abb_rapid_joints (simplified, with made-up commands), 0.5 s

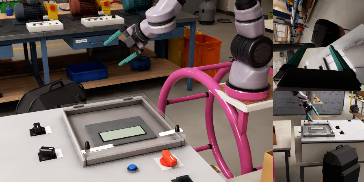R joints 93 14 11 122 -94 61 7, 107 -636 1210, -69 -41 -60, 41 45 -79, 80. Camera 1305 -1081 1583, -85 38 -38, 41 91 0
MoveAbsJ [92.5,14.1,10.9,121.6,-93.6,60.7,6.5], v10, fine, tool0;
g_MoveTo 80.0;

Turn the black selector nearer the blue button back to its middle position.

MoveAbsJ [100.6,14.1,16.6,115.2,-74.8,42.7,35.8], v150, fine, tool0;
